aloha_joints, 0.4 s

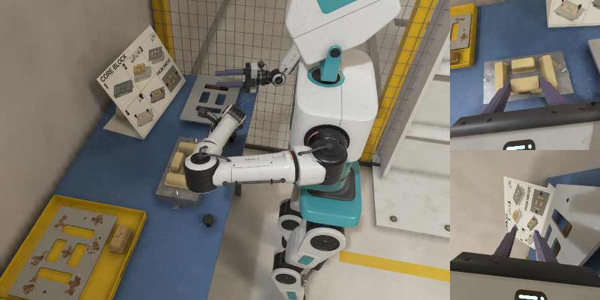R joints 64 88 -124 106 -94 -59 -103, 464 -419 937, 97 23 0, 0 0 -100, 47. L joints 88 18 -104 117 -129 84 104, 453 25 915, 51 -1 -86, -1 -100 0, 75. Torso joints 393. Base. Camera 177 921 1942, 13 -67 -73, -98 -19 0
[1.532, 0.318, -1.809, 2.037, -2.254, 1.472, 1.812, 0.59, 1.109, 1.529, -2.167, 1.846, -1.633, -1.023, -1.798, 0.37, 0.393, 0.000, 0.000, 0.000]

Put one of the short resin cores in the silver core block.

[1.504, 0.317, -1.832, 2.024, -2.294, 1.452, 1.817, 0.51, 1.108, 1.528, -2.167, 1.845, -1.634, -1.024, -1.797, 0.37, 0.393, 0.000, 0.000, 0.000]
